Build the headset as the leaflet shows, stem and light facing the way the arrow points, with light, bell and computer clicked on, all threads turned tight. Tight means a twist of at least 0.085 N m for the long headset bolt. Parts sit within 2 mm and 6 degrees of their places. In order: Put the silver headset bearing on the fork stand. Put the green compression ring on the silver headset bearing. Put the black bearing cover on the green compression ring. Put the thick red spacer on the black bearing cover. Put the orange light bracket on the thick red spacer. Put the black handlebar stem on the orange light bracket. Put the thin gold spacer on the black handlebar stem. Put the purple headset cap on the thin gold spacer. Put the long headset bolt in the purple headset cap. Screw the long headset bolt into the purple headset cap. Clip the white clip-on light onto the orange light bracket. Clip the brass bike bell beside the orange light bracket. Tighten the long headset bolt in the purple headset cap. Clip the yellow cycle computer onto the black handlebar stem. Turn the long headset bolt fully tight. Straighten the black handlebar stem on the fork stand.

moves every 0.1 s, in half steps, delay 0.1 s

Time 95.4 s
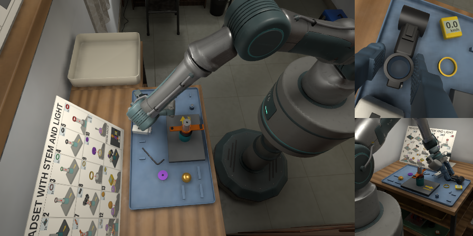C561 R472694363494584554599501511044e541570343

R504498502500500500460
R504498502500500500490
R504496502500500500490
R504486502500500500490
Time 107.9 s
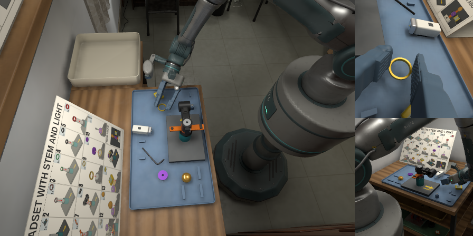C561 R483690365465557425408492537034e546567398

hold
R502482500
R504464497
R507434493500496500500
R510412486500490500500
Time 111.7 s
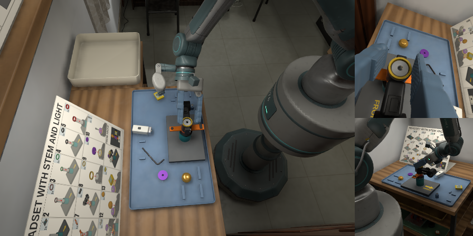C561 R507661332497556417400493498041e556541378

hold
hold
R500482498
R499464494
R490448471502498500500
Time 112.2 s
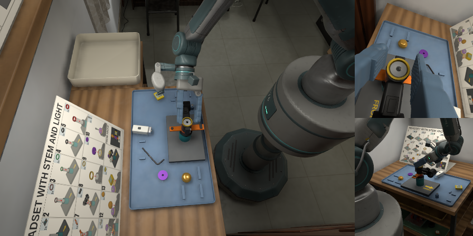C561 R506658331497557418400493499041e558539377

R477444446500496500500
R464464423500496500500
R457492410500494500500
R456520408500494500500
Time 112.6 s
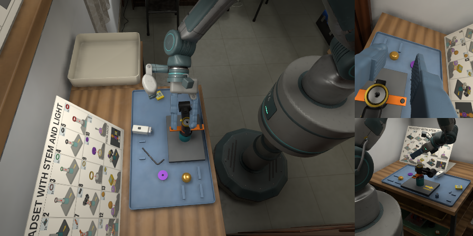C561 R499651317500557418400493495041e558538368

R457540414500494502500
R463560425500496502500
R468576435499496502500
R475588449498496501500
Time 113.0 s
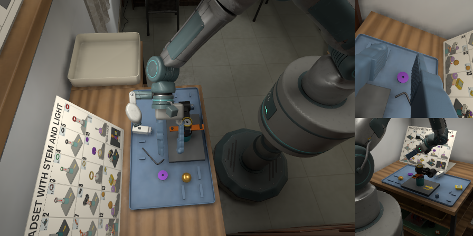C561 R490666298504558418401493490041e549551358

R481596463499494502500
R489600476499496502500
R492596485499498502500
R498574493
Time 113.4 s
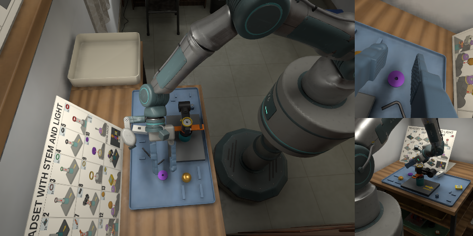C561 R487686293507557418401493486041e540569353

R501546498
R503520503
R503506503500500500500
hold
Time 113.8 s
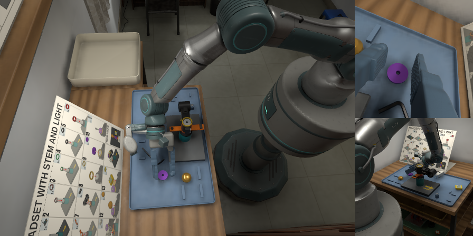C561 R487691293507557418401492486041e538575353

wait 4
R503494503
hold
hold
hold
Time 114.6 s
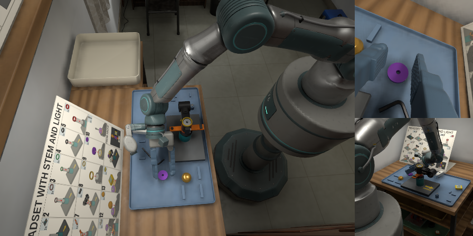C561 R487690293507557418401492486041e538574353

R502510501
R502520501
R502526501
R503522503
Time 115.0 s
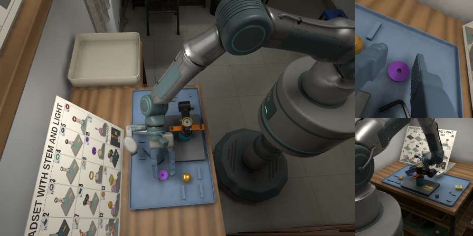C561 R487693293507557418401492486041e537578353

R503512503
hold
R502500501502500501482
hold
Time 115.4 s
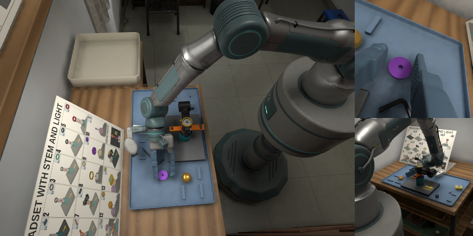C561 R487696293507557418401493486041e537579353

R502500501499500502500
hold
R502492501
R502482501
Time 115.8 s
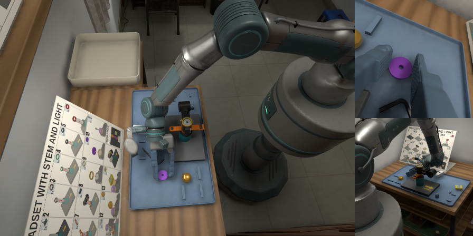C561 R487696293507557418401493486034e537579353

R502470501
R504466501
R504472501
hold
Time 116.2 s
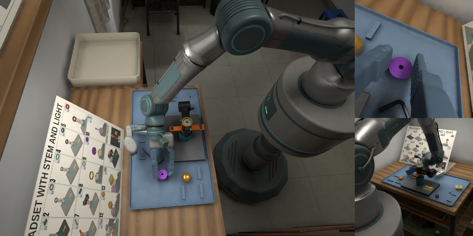C561 R487691293507557418401492486034e538574353

hold
hold
hold
R503480503
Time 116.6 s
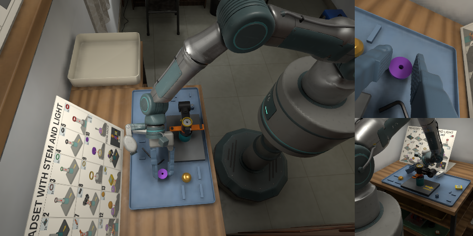C561 R487690293507557418401492486034e538574353

R505462504
R507434509500504500500
R509414516500506500500
R512400527500508500500
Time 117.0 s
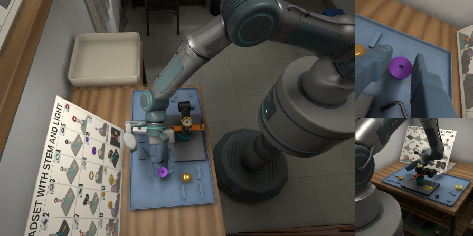C561 R488681294505557418401492488034e542563355

R517400537500508500500
R522404549501510498500
R527412558501510498500
R531424570498510499500
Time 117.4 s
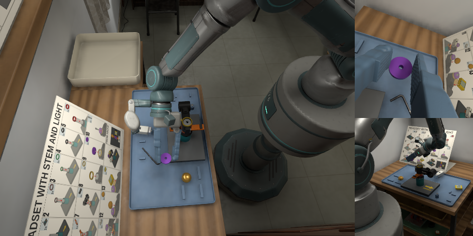C561 R491660302499558418400492496034e553545361

R537438580498510500500
R540452589500512500500
R543466594500510498500
R544484597500510498500
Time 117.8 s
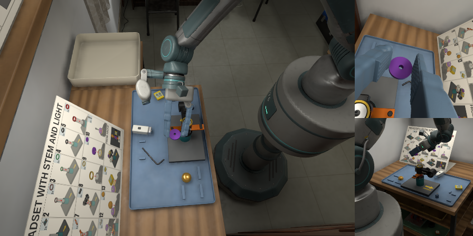C561 R498648320491557418400492505034e563533371

R543502595500508498500
R536526583500508500500
R528542563500506500500
R517546536
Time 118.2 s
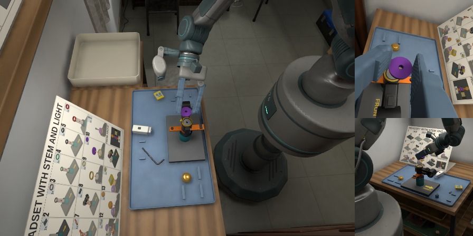C561 R506651338486557419401493511034e565533381

R507534513
R502518502
hold
hold
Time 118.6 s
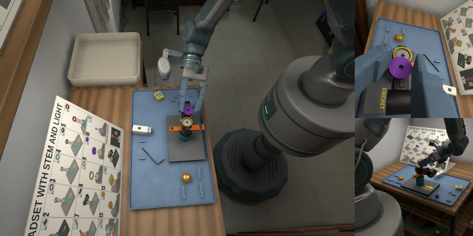C561 R508657341486557419401493512034e562536383

hold
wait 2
R502500498
hold
R502498498
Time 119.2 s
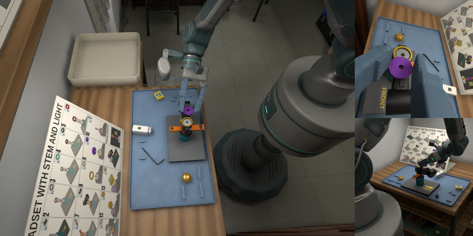C561 R508657341486557419401493512034e562536383

hold
hold
R501498490
R499500480
R500500468
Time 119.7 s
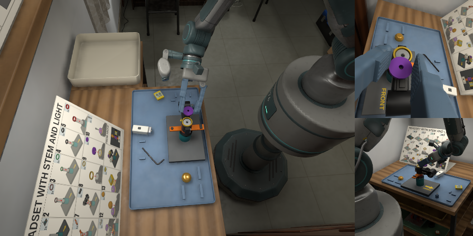C561 R507657340486557419401493512034e562536382

R501500462
R500504468
R499510480
R501512492
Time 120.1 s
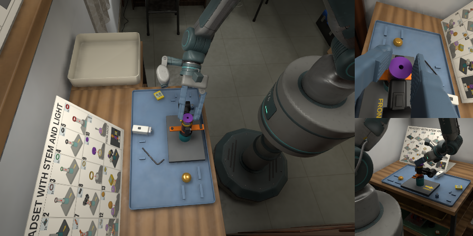C561 R507658333486557419401493512034e560537378

R502508498
hold
hold
R502500500
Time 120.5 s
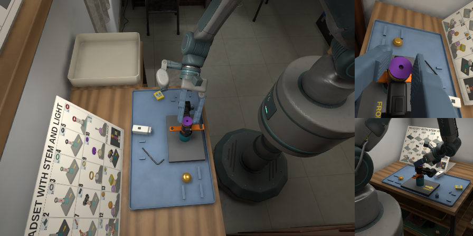C561 R507660332486557419401493512034e560538378

R502500500500500500510
R502500500500500500507
hold
hold
hold
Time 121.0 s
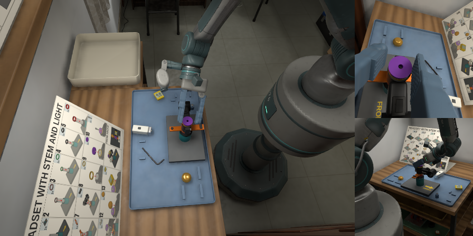C561 R507661332486557419401493512041e559538378

hold
R502496500
R500496500
R500496500
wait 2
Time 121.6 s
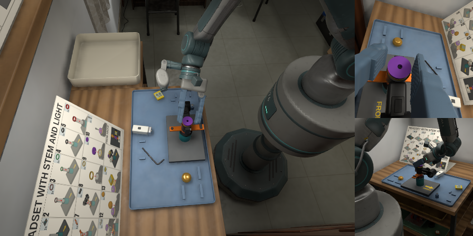C561 R507660332486557419401493512041e559538378

R505484508502498500500
R509472515504492500500
R519472511512474501500
R528482502518454502500
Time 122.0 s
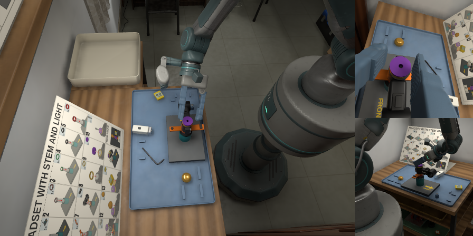C561 R509656334496562421400492499041e562535378

R533490497524442504500
R536494496526436504474
R537498498525434507500
R537500502522434510500
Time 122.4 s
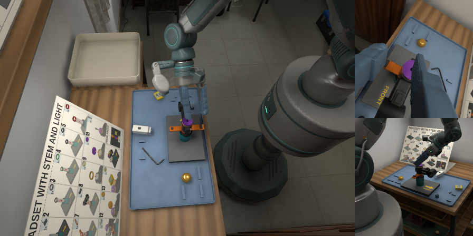C561 R515655334523573436409492458038e562534371

R535502507520434512500
R534502512519434515500
R534504514516434515500
R531504516511434514500
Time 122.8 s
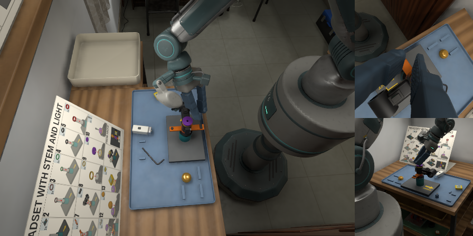C561 R522656336540584462441492420015e563533363

R529506520508434514500
R528506522507432514500
R527508525504432511500
R524508526502432510500
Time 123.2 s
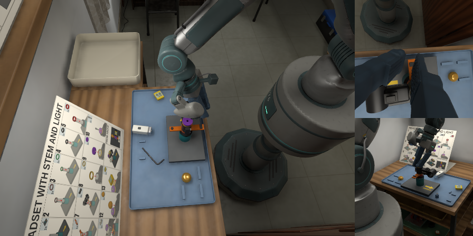C561 R527658340544589488487493401015e566531357

R522510528502432506500
R520508531502430504500
R517508531502430500500
R515510532503432497500
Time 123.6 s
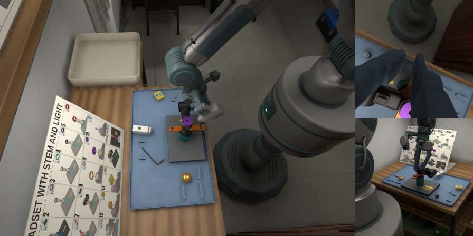C561 R531660346541590510537493408015e567530352

R514510533504432495500
R511510535507432493500
R508510535511432493500
R503512535514432492500
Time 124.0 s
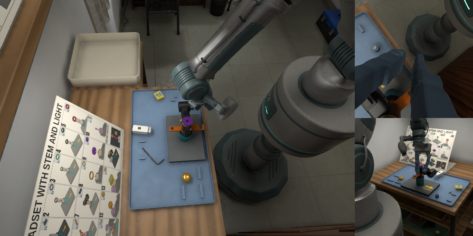C561 R533663353535588534577494437015e568531347

R501512534518434491500
R498512533521434493500
R497512534524436495500
R495512535526436497500
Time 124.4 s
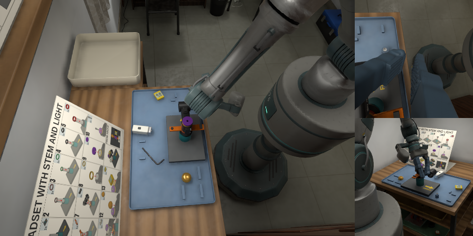C561 R532666360517579559598494480015e568533340

R491516534528436500500
R487516532530438501500
R485518533530438505500
R482520533531438509500
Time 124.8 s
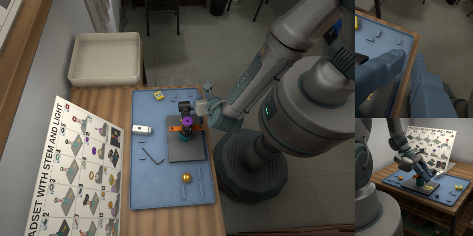C561 R528671368480563575595494530015e567537332

R478524530531438514500
R471530530530440516500
R460542528528444520500
R453552527523450520500
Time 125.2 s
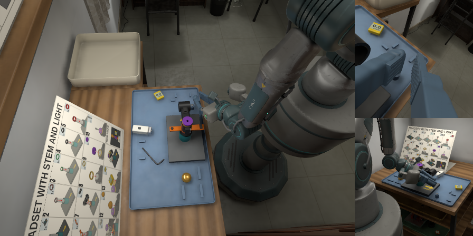C561 R522677373447545572578493562015e557552326

R464552519513466515500
R481538511506484508500
R493518505
hold
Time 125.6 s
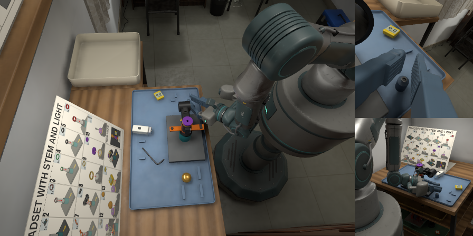C561 R517686375433537565567493573015e548567327

hold
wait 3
R501498504
hold
R503498503
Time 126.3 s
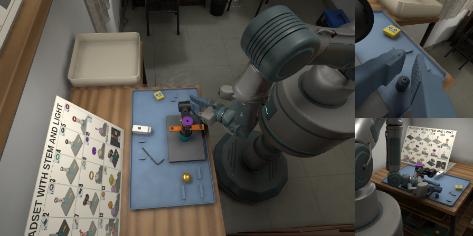C561 R517686375433537565568493573015e548568328

hold
hold
R504506499
R503514497
R503516497
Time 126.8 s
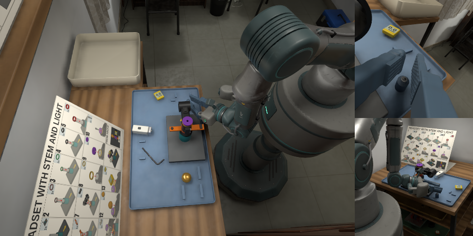C561 R517687375434537565568493573015e547570327

R502514499
hold
hold
hold
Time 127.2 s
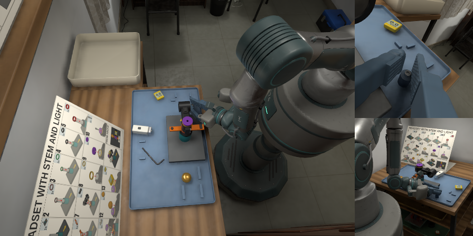C561 R517690375433537565568493573015e547572326

R502498501498500501491
hold
hold
hold
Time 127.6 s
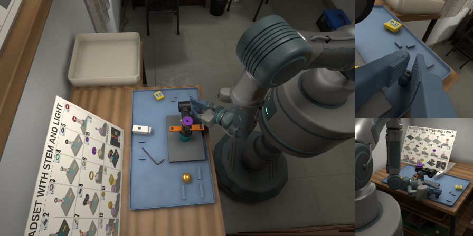C561 R517690375433537565568494573007e547572326

hold
hold
R503490501
R503478501
R503470501
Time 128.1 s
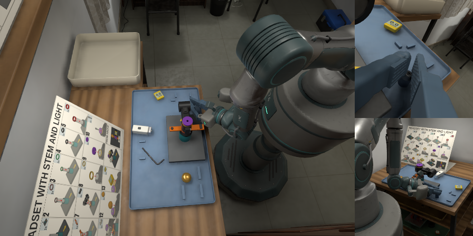C561 R517688375433537565568494573007e547570327

R503468501
R501474502
hold
hold
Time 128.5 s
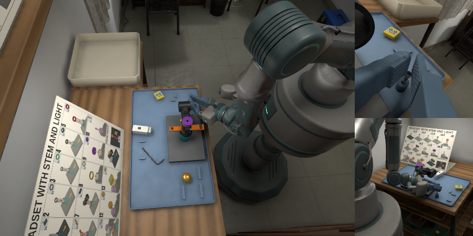C561 R517684375433538565568494573007e549565328

R503498501
hold
R503490501
R503476501
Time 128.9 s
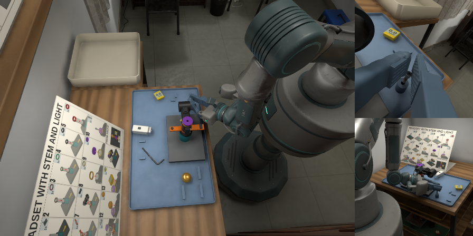C561 R517683375433537565568494573007e549564328

R501452497500496500500
R500424494500492500500
R500406487501490502500
R496398480501488502500
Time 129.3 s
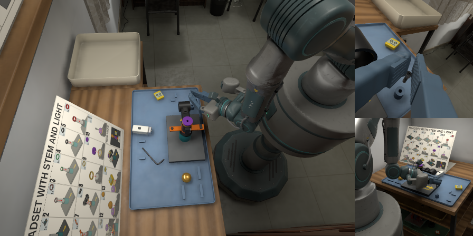C561 R517669373430537561564494577007e557550331

R492400467500486500500
R490404455500486500500
R487414441500484502500
R484426428500484502500
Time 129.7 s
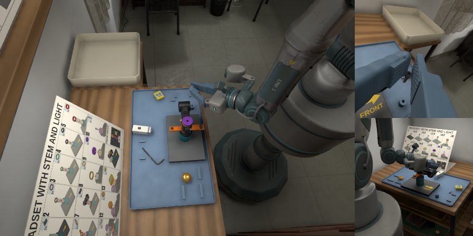C561 R514650363424537553555494583007e574531334

R480446414500484500500
R476470405500486500500
R479502410500488500500
R484532427500490500500
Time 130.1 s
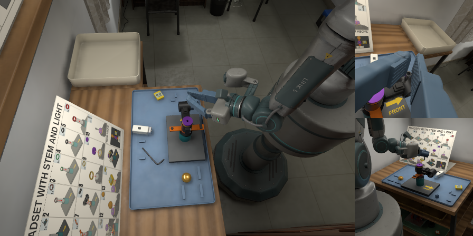C561 R509644342419537545546493588007e582527329

R489544455500492502500
R495538480
R502524498
hold
